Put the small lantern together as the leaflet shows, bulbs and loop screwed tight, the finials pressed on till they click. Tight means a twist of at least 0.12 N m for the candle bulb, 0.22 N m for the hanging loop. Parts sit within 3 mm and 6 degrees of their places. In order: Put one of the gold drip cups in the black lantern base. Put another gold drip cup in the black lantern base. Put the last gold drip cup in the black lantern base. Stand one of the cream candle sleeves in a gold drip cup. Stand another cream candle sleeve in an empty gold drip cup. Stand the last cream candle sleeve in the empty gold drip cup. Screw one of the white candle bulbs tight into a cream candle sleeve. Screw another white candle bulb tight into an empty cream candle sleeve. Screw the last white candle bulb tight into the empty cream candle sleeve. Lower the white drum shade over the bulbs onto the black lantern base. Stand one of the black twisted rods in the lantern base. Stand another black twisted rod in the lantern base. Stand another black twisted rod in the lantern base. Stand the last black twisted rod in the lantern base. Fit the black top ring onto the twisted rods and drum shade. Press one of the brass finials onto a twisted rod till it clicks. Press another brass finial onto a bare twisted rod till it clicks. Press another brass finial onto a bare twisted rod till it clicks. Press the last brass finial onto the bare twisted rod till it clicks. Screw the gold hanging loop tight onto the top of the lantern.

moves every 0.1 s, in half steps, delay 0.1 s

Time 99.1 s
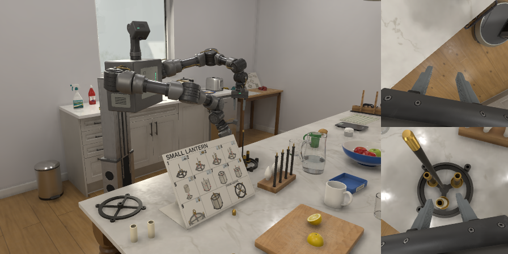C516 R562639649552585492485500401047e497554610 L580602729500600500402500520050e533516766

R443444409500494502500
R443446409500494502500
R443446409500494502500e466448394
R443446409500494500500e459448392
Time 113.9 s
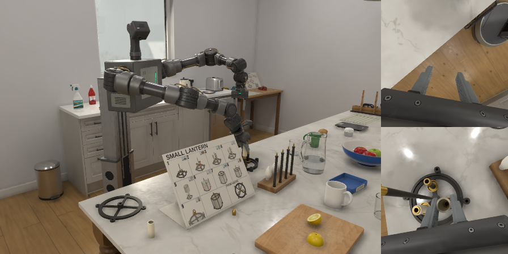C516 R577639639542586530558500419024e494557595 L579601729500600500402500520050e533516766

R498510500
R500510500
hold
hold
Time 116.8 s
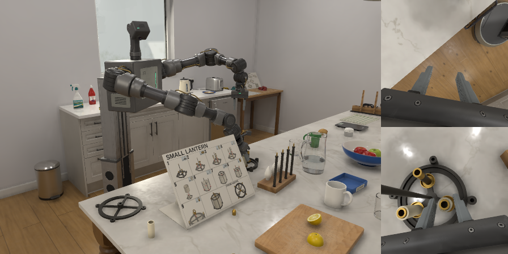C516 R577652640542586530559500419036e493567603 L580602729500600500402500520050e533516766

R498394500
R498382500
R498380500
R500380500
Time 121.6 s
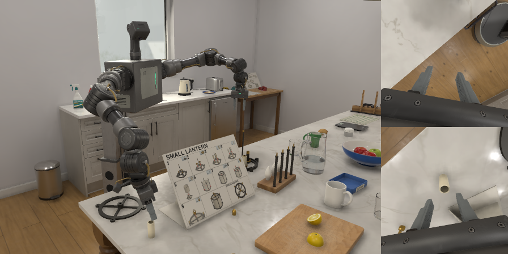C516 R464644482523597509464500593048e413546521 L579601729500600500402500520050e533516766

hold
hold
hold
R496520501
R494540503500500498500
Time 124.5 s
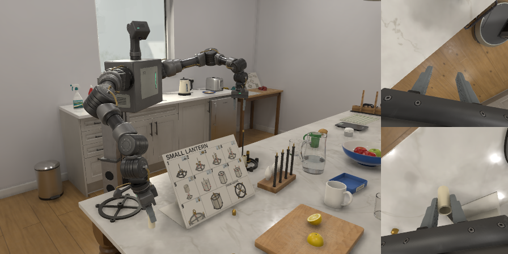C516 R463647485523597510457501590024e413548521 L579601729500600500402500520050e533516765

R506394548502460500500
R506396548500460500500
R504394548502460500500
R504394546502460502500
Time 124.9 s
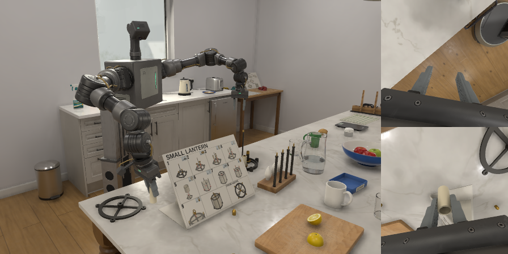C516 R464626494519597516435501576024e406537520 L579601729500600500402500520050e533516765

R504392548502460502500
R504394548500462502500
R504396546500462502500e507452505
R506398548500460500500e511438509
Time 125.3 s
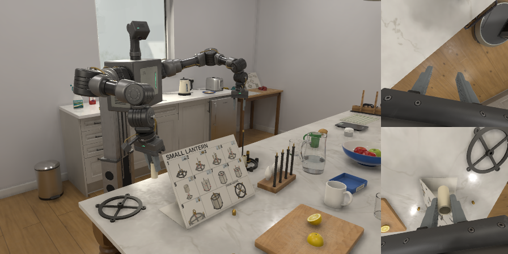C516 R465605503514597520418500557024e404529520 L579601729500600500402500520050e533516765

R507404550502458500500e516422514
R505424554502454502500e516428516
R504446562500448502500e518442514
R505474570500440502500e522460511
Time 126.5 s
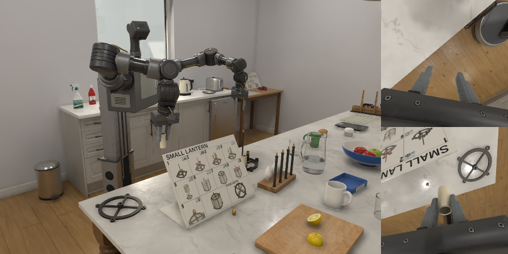C516 R469593544485597519420499440024e419508526 L579601729500600500402500520050e533516765

R507524566502442500500
R505518554502452498500
R504518542500462498500
R502512530500472500500
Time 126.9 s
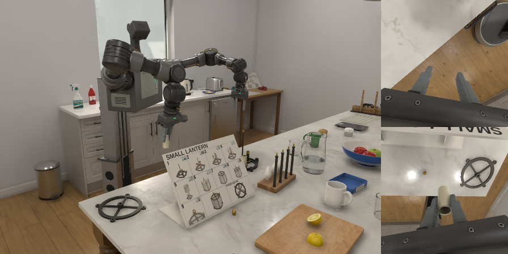C516 R470597556479597513448500414024e430506529 L580602729500600500402500520050e533516766

R503508520500480500500
R502502512
hold
hold
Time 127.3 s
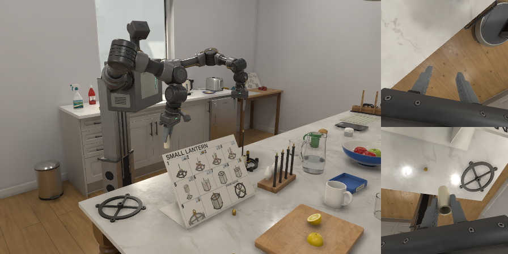C516 R471599560478597510459500409024e434505531 L579601729500600500402500520050e533516765

hold
B497500503
B488500511
R498500500 B475499524
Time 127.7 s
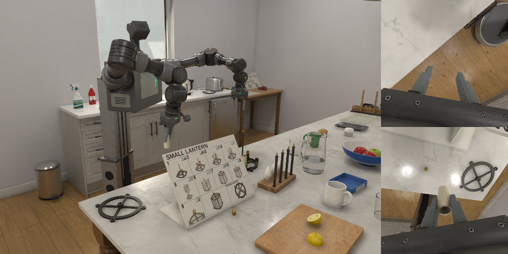C516 R471599560477597510459500409024e434505531 L579602730500600500402500520050e533516766

R495496505 L493496507 B461499538
B450498548
R487492512500498498500 L485494512 B442497555
B437496561
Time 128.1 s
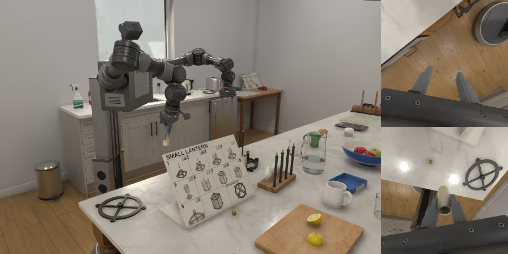C516 R468599572476597507469500405024e434505538 L556602753499600500400499509050e511516781

B435496560
R501502496500500500500 B437497557
R503504494 B441497553
B450497547
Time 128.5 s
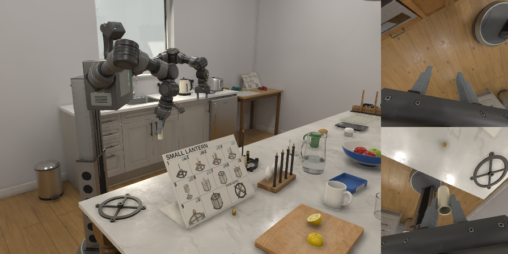C516 R459599592476597503487500401024e433505552 L514602785500600500400500492050e465516805

B460498537
R506502499 L506502499 B472499524
R508504497 B486499511
R507504493 L511502492 B500500506
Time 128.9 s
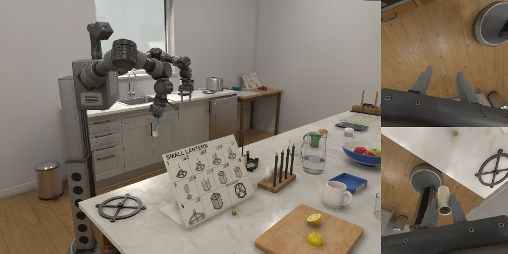C516 R452598602476597500497500400024e431505561 L488601800501600500402501482050e434516815

B512500510
L510504497 B524500522
R509502505 L505506505 B536501533
B546501543
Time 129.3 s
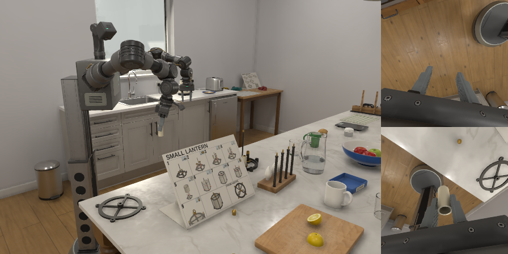C516 R462599604476597500501501400024e438506563 L491600804500600501402500478050e434516818

L504508512 B553502549
B559503554
B564503558
R500500500 L500498500 B567503559
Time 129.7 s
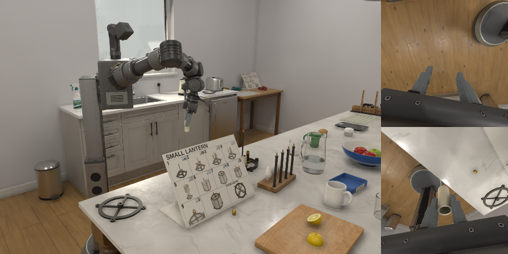C516 R497599626476597496516500401024e477506580 L495602828500600500407500464050e436516831

B566503559
B563503557
B558503552
B552502547
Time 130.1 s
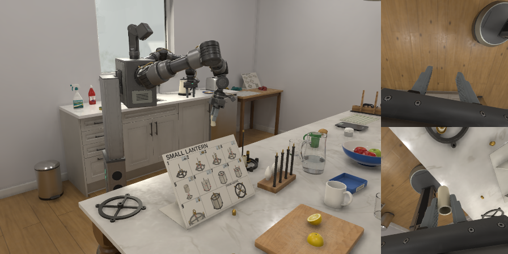C516 R533599656476597492532500405024e520506607 L498602855500600500414500449050e438516848

B544502539
B533501530
L497494492 B522501520
R493496493 B511501509
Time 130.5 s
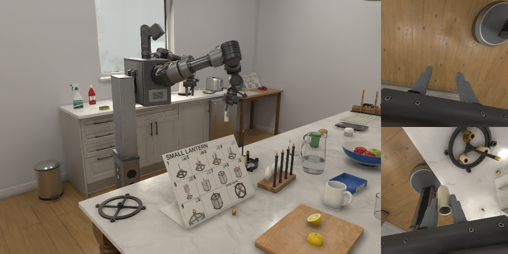C516 R553599679477597489542500409024e548505631 L496602872500600500420499440050e438516860

R493496491 L497494492 B508500497
L495496495 B515500484
B529500471
R510506501 L512506502 B541499461
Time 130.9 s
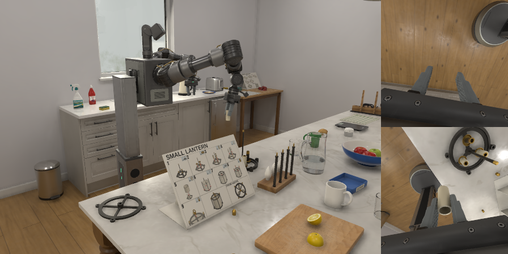C516 R554598677478597490540500408024e552505633 L502600872501600500419501441050e443516862

L521510505 B552498451
R515506504498502502500 B558497445
R506502497 B561497444
B559497445
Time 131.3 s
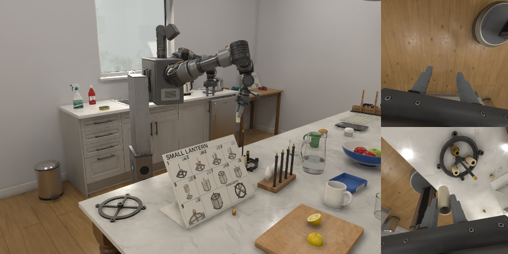C516 R570599669476597493526499403024e559506625 L547602869500600500412500453050e481516867

L491492493 B557498448
B548498456
B539499464
R497498504 B527499474
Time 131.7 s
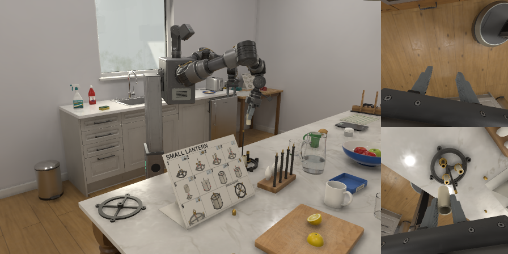C516 R582599657475597497512500401024e565506615 L587601859500600500406500466050e524516866

R494498503 L490498503 B513500488
R492496501
L484494502
R490494501
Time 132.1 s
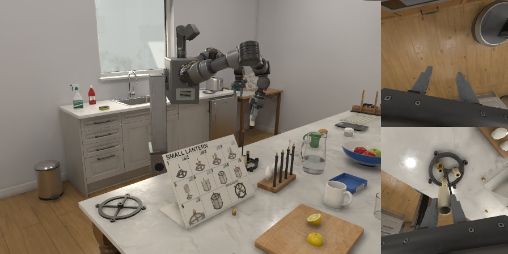C516 R585599655475597498508500400024e567506612 L596602856499600500405500470050e538516865

L500500502
hold
hold
hold
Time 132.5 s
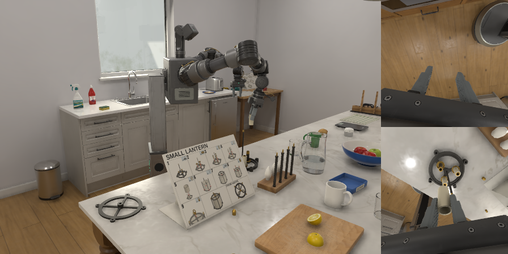C516 R585599655475597497509500400024e567506612 L596602856500600500405500469050e537516865

hold
hold
hold
R500528502
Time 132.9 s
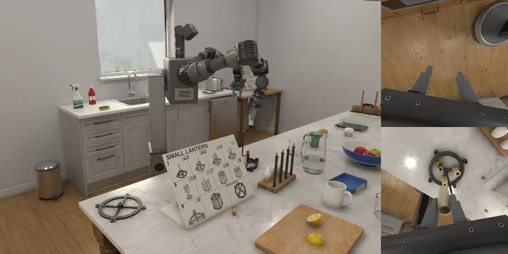C516 R584599655476597497509500400024e567506612 L595601856500600500405500469050e537516865

R500560502
R496590503
R494604503500498500500e529578502
R490614503e526594499
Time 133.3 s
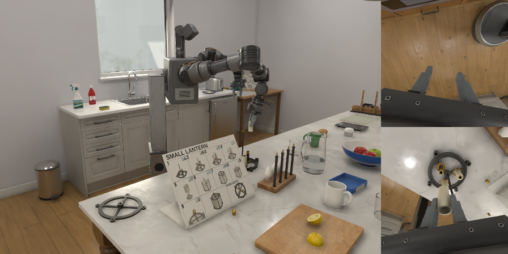C516 R584611655475597497509499400024e570511613 L596601856500600500405500469050e537516865

R492612503502498498500e520592501
R494594503e512574500
R496570503e508556503
R498538500e502534498
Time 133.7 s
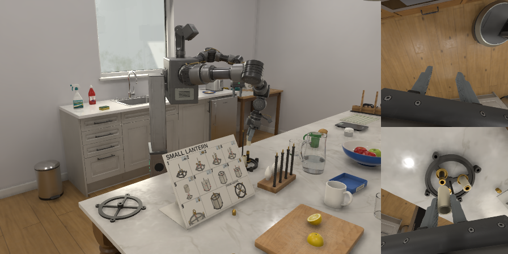C516 R582632656475597497510500401024e575528614 L595601856500600500405500469050e537516865

R498514500
hold
hold
hold
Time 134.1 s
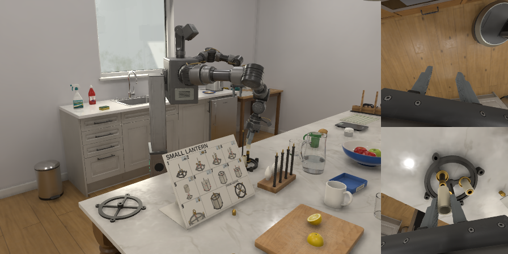C516 R582635656476597498510500401024e575533614 L595601856500600500405500469050e537516865

R500502500
R500506500
R500510500500500502500
R500510500
R500510500
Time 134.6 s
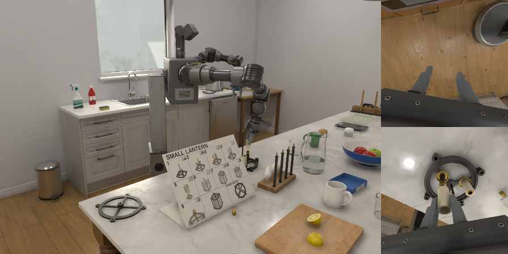C516 R582636656475597498510500401024e575533614 L595601856500600500405500469050e537516865

R500510500
R500512500
R500510500
R500510500
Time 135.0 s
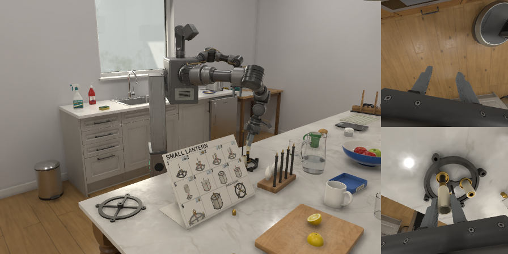C516 R582638656475597498510500401024e576535615 L595601856500600500405500469050e537516865

R500510500
R500512500e500516498
R500510500e499522494
R500500500e500498500 Le500502500
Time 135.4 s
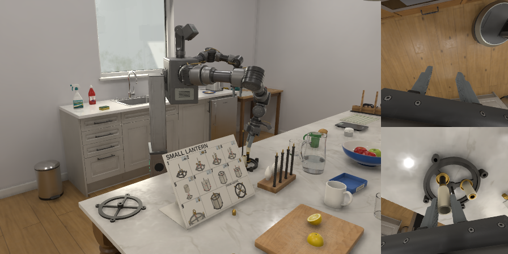C516 R583640656475597497510500401024e576537615 L595601856500600500405500469050e537516865

hold
hold
hold
hold
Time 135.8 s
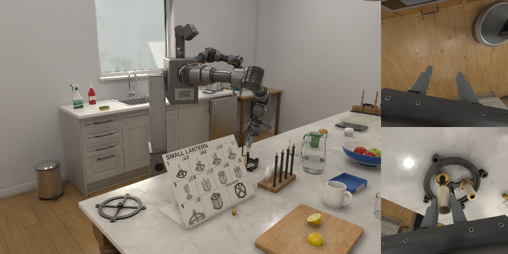C516 R583640656475597498510500401024e576536615 L595601856500600500405500469050e537516865

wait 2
R498498500
R498496500
R498500500
R500504500
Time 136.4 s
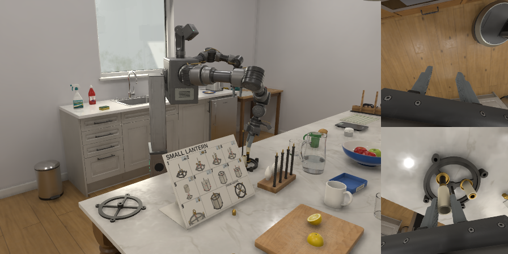C516 R582640656475597498510500401024e576536615 L595601856500600500405500469050e537516865

R500510500
R500510500
hold
hold
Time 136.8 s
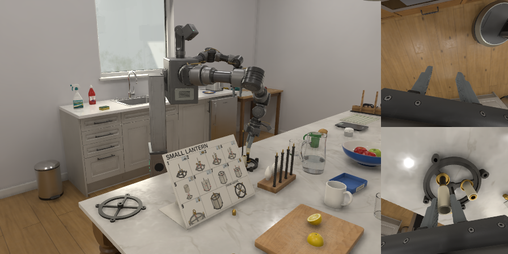C516 R582641656475597498510500401024e576537615 L595601856500600500405500469050e537516865

hold
R500518500e500520498 Le500498500
R500536500e498536500
R498550498e503544506
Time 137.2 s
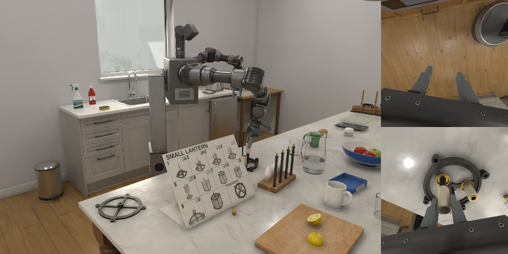C516 R582642656475597498510500401024e576538615 L595601856500600500405500469050e537516865

R500552500
R500550500
R500540500
R500524500
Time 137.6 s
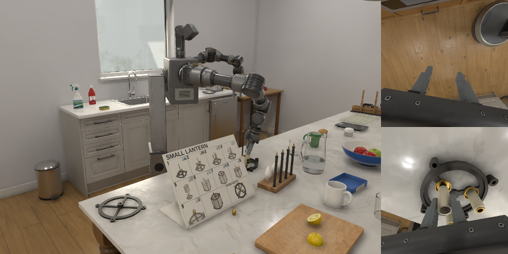C516 R582652656474597498510500401024e577546617 L595601856500600500405500469050e537516865

R500510500500500498512
hold
hold
hold
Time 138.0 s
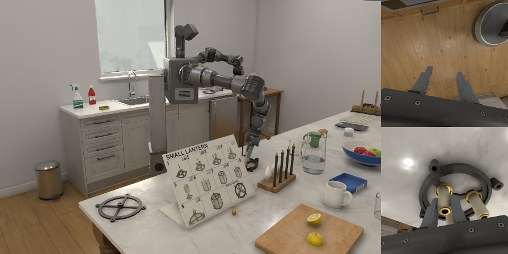C516 R582655656475597497510500401026e577548618 L595601856500600500405500469050e537516865

hold
hold
R500470500
R500440500
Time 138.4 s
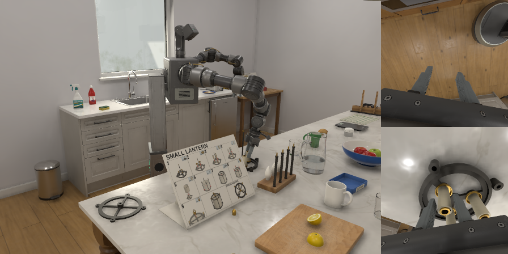C516 R582655656475597497510500401036e577548618 L595601856500600500405500469050e537516865

R500408500
R500400498500502502514
R505412493500512500500
R510438487500524500500
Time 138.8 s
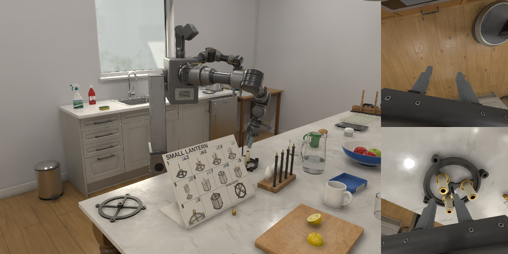C516 R583638656475597498509500400036e575539613 L595601856500600500405500469050e537516865

R514468482498542498500e478478471
R519484479498558498500
R523496477497568496500
R525500473497572496500
